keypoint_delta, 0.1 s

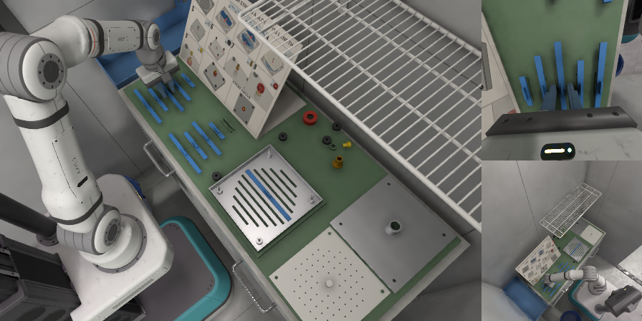R -300 831 674, 0 100 1, -80 0 -60, 22. Base. Camera 868, -8 89 45, 100 9 0

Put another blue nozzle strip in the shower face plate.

R500499500500501500500501500
